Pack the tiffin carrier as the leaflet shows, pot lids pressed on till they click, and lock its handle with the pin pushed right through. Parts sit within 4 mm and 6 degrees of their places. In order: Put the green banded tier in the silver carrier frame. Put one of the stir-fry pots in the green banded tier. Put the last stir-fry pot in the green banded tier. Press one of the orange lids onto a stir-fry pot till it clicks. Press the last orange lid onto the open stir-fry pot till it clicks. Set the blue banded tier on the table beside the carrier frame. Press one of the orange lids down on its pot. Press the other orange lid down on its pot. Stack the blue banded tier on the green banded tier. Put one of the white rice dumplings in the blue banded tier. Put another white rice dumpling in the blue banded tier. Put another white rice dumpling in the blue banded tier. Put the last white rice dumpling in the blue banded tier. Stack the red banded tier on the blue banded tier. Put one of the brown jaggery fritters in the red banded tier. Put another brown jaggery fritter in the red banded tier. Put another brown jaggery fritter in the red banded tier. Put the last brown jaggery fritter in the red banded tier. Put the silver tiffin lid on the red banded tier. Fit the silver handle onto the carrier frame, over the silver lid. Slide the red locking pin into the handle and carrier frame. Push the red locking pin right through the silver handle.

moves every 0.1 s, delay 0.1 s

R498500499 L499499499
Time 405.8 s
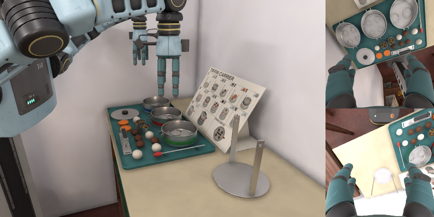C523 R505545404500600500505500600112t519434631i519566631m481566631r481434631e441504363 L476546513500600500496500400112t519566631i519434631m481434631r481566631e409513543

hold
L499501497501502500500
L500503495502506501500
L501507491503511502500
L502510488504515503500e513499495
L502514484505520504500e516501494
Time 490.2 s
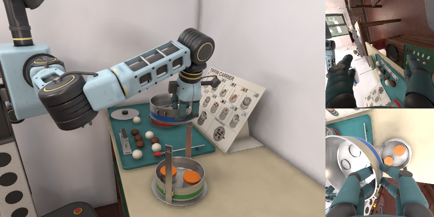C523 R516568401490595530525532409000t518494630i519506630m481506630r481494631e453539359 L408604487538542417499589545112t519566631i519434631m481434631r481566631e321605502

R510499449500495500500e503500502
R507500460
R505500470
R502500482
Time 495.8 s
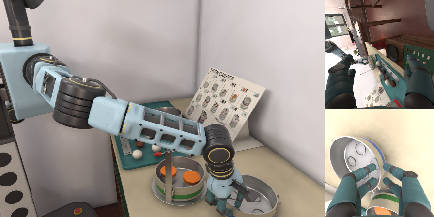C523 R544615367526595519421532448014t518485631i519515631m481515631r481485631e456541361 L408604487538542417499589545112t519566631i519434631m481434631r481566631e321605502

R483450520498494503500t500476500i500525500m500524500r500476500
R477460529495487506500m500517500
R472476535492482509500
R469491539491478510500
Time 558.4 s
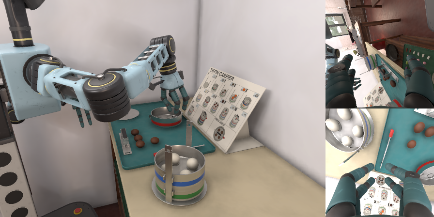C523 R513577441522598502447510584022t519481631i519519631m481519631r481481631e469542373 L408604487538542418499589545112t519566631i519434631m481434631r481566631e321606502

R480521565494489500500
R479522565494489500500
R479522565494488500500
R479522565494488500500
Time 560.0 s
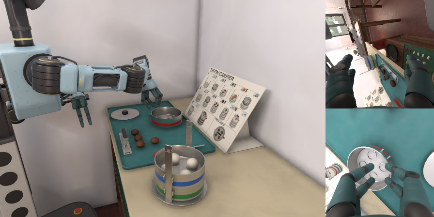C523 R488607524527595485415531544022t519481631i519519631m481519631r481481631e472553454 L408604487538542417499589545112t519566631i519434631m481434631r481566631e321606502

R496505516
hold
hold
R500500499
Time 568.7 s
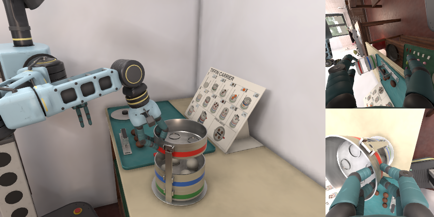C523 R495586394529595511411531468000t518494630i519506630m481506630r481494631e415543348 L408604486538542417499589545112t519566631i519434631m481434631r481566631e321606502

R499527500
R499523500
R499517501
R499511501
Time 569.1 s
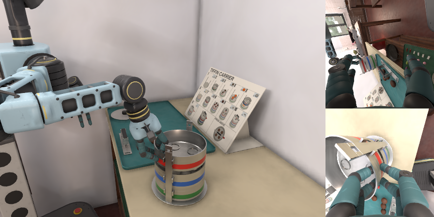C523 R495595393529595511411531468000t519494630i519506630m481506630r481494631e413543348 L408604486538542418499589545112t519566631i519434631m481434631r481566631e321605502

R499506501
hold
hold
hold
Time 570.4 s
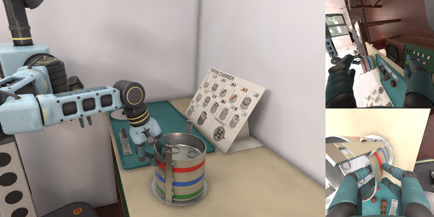C523 R495598394530595511411532468011t518486630i519514630m481514630r481486631e413543348 L408604486538542418499589545112t519566631i519434631m481434631r481566631e321605502

R499490501
R499480501
R499467502e503501500
R499457504t500494500i500505500m500506500r500495500e506503500
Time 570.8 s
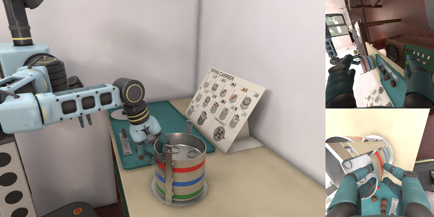C523 R495595394530595511411532468014t518485631i519515631m481515631r481485631e413543348 L408604486538542418499589545112t519566631i519434631m481434631r481566631e321605502

R499448511500500501500t500491500i500509500m500509500r500491500e517502500
R499444520500500503500
R498458537501500505500
R498478552501500507500
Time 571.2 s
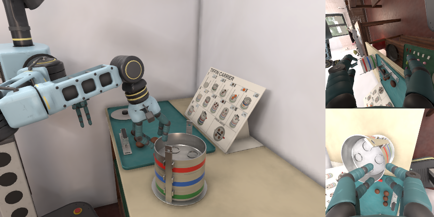C523 R495580396529595511410531468028t518478631i519522631m481522631r481478631e417543348 L408604486538542418499589545112t519566631i519434631m481434631r481566631e321606502

R497502562501500508500
R497519565501500509500
R496530564501500509500
R496536562501501509500
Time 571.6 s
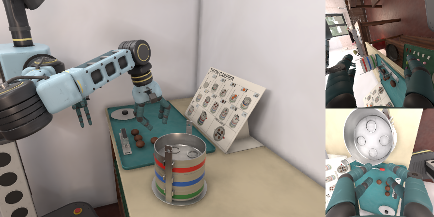C523 R494577414521597512408524469032t518476631i519524631m481524631r481476631e434540350 L408604486538542418499589545112t519566631i519434631m481434631r481566631e322606502

R496539560501500509500
R496541559501500509500
R496541558501500509500
R496542558502500509500
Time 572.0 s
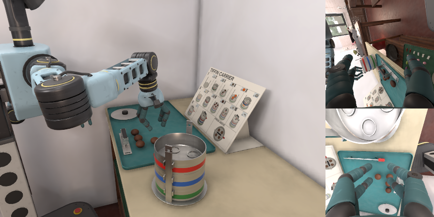C523 R493589433511599512406514469032t518476631i519524631m481524631r481476631e453539359 L408604487538542418499589545112t519566631i519434631m481434631r481566631e322606502

R496541557502500508500
R496540555502500507500
R496536550501500506500e533512542
R497531543501500505500
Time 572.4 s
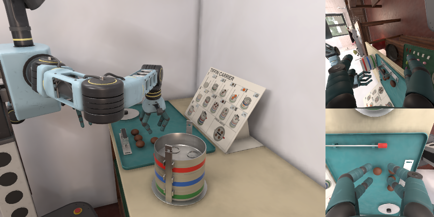C523 R492603452500599513405504469032t518476631i519524631m481524631r481476631e468544373 L408604487538542418499589545112t519566631i519434631m481434631r481566631e321606502

R497524534
R498518525
R498511515
hold
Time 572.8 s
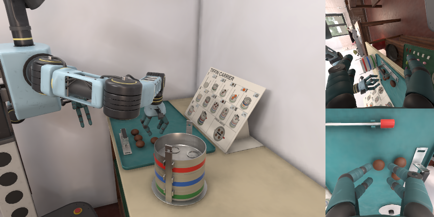C523 R491612464495599513405500469032t518476631i519524631m481524631r481476631e475547384 L408604487538542418499589545112t519566631i519434631m481434631r481566631e321605502

hold
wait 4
R499500501
hold
hold
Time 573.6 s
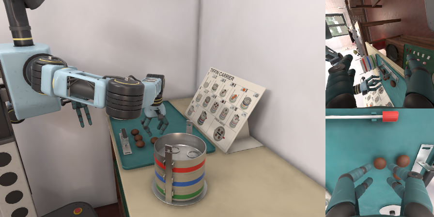C523 R491613466496599513405500469032t518476631i519524631m481524631r481476631e476548385 L408604487538542417499589545112t519566631i519434631m481434631r481566631e321606502

hold
R499509499
R499518498500499500500
R499524499
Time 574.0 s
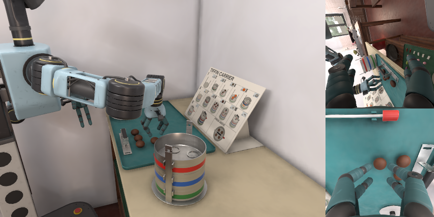C523 R491615466496599513405500469032t518476631i519524631m481524631r481476631e476548385 L408604487538542417499589545112t519566631i519434631m481434631r481566631e321606502

R499524499
R499520500
R498515500500500500500
hold
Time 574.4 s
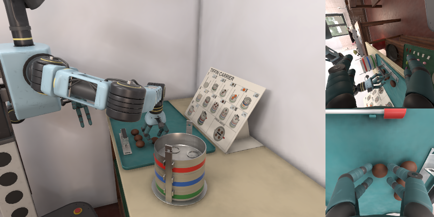C523 R491622466495599513405500468032t518476631i519524631m481524631r481476631e476550386 L408604487538542417499589545112t519566631i519434631m481434631r481566631e321606502

hold
R499501500
Rt500507500i500493500m500493500r500506500
Rt500513500i500487500m500487500r500512500
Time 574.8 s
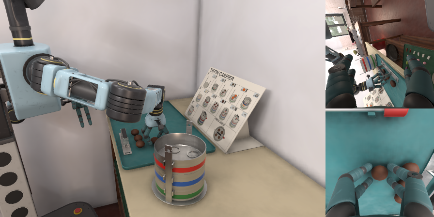C523 R491624466495599513405500468032t518476631i519524631m481524631r481476631e476551387 L408604487538542417499589545112t519566631i519434631m481434631r481566631e321606502

Rr500512500
Rt500502499i500496499m500496499r500504499
hold
Ri500497497m500497497
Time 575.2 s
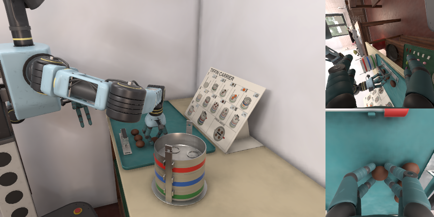C523 R491624466495599513405500468019t519483632i519518632m481518632r481482632e476551387 L408604487538542417499589545112t519566631i519434631m481434631r481566631e321606502

hold
Rt500502499i500498499m500498499
hold
hold
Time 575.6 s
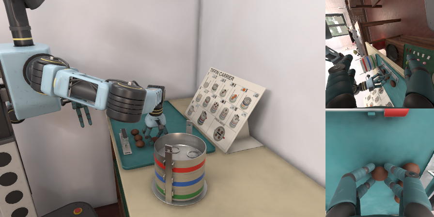C523 R491624466495599513405500468019t519482631i519517631m481518631r481482631e476551387 L408604487538542417499589545112t519566631i519434631m481434631r481566631e321606502

R498491494
R496482488
R495471480501500500500
R494462474502500500500
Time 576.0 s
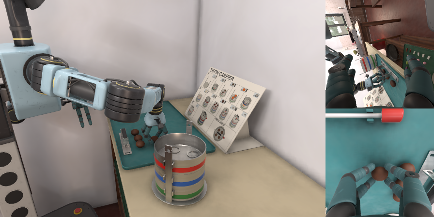C523 R490621464495599513405500468019t519483631i519518631m481518631r481482631e476550385 L408604487538542417499589545112t519566631i519434631m481434631r481566631e321606502

R493454467502500501500
R492448462503499501500
R493444458503499502500
R495443455503499502500t500501500
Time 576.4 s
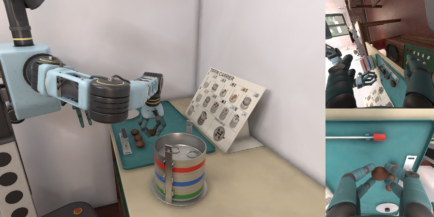C523 R489606453495598517405501468019t519483631i519518631m481518631r481482631e469545374 L408604487538542417499589545112t519566631i519434631m481434631r481566631e321606502

R499444452503499502500
R505448450503499502500e463493469
R514456446503499502500
R524465444503500502500
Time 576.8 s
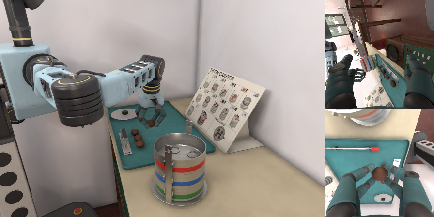C523 R489589438494598520405501467019t519483631i519518631m481518631r481482631e456540361 L408604487538542417499589545112t519566631i519434631m481434631r481566631e321606502

R533477444503500502500
R539487446
R539496452502499501500
R535502459
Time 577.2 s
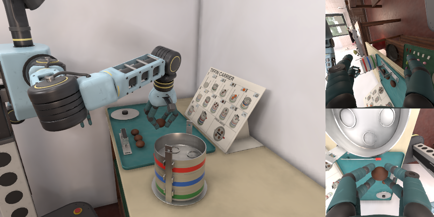C523 R498582422492597524405500467019t519483631i519518631m481518631r481482631e448539356 L408604487538542417499589545112t519566631i519434631m481434631r481566631e322606502

R527508470
R518511480
R509509489
R504505495
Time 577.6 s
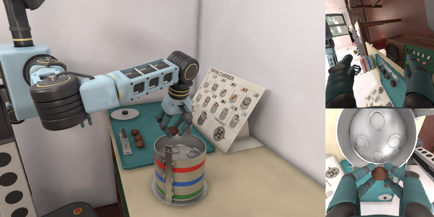C523 R509584410491596525406500466019t519483631i519518631m481518631r481482631e449539357 L408604487538542418499589545112t519566631i519434631m481434631r481566631e322606502

hold
hold
hold
R499507501
R499515501
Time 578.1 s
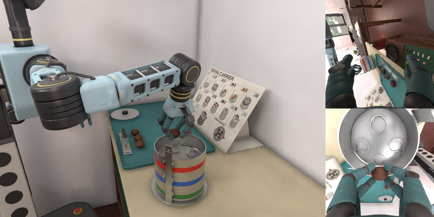C523 R510585410491597525406500467019t519483631i519518631m481518631r481482631e449539357 L408604487538542417499589545112t519566631i519434631m481434631r481566631e322606502

R499523501e500503499
R499526501e501504500
R499524501
R499521501
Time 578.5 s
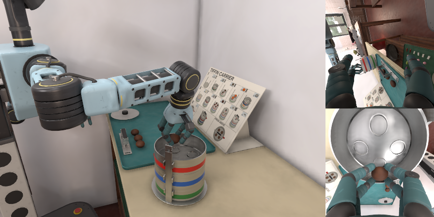C523 R510591410491597524406500467019t519483631i519518631m481518631r481482631e449539357 L408604487538542417499589545112t519566631i519434631m481434631r481566631e322606502

R499516500
R499511500i500499499r500501499
R499506500t500501500i500499500m500499500r500501500
Rt500499500i500501500m500501500r500499500
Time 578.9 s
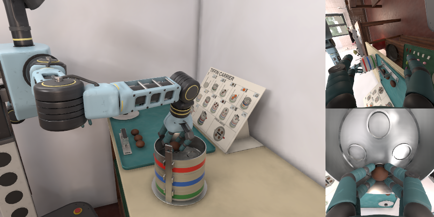C523 R510598410491597525406500467019t519483631i519518631m481518631r481482631e449540357 L408604487538542417499589545112t519566631i519434631m481434631r481566631e321606502

Rt500496500i500503500m500504500r500497500
Rt500495500i500505500m500505500r500495500
Ri500504500r500496500
hold
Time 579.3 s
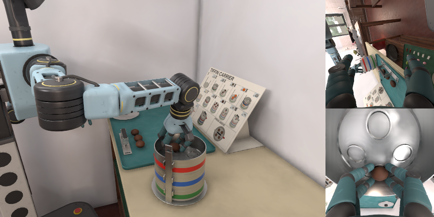C523 R510598410491597524406500467024t519480631i519520631m481520631r481480631e449540357 L408604487538542417499589545112t519566631i519434631m481434631r481566631e321606502

Rt500499500
Rt500499500
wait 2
R499490500
R499480500
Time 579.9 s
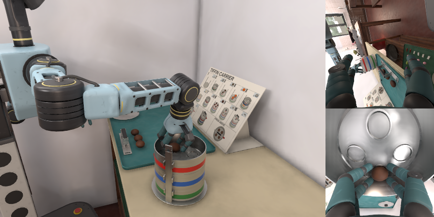C523 R510598410491597524406500467029t519477631i519522631m481523631r481477631e449540357 L408604487538542417499589545112t519566631i519434631m481434631r481566631e321606502

R498468501
R497458502t500499500i500502500m500501500r500499500
R495449506499497500500
R491445512498492499500
